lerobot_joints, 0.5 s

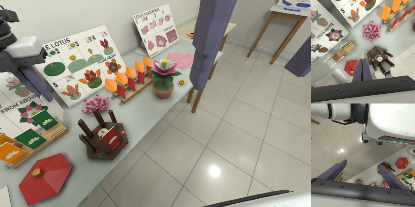R joints -31 139 85 110 -35 105 -105, 263 -155 448, 0 0 -100, 0 100 0, 128. L joints 117 47 -109 92 -72 91 52, 489 267 249, 0 1 -100, 17 -99 -1, 2. Torso joints 376. Base. Camera 147 -14 543, 65 -12 -75, -18 -98 0
{"right_j1.pos": -30.7, "right_j2.pos": 139.3, "right_j3.pos": 85.1, "right_j4.pos": 109.9, "right_j5.pos": -35.2, "right_j6.pos": 105.2, "right_j7.pos": -104.9, "right_grip.pos": 100, "left_j1.pos": 116.8, "left_j2.pos": 46.7, "left_j3.pos": -108.5, "left_j4.pos": 92.2, "left_j5.pos": -72.4, "left_j6.pos": 91.1, "left_j7.pos": 52.2, "left_grip.pos": 1, "t1.pos": 375.9, "forward.pos": 0.0, "left.pos": 0.0, "turn_left.pos": 0.0}

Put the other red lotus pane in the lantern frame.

{"right_j1.pos": -30.7, "right_j2.pos": 139.4, "right_j3.pos": 85.1, "right_j4.pos": 109.8, "right_j5.pos": -35.1, "right_j6.pos": 105.2, "right_j7.pos": -104.9, "right_grip.pos": 100, "left_j1.pos": 112.8, "left_j2.pos": 39.3, "left_j3.pos": -102.4, "left_j4.pos": 92.9, "left_j5.pos": -72.6, "left_j6.pos": 91.5, "left_j7.pos": 14.5, "left_grip.pos": 0, "t1.pos": 375.5, "forward.pos": 0.0, "left.pos": 0.0, "turn_left.pos": 0.0}
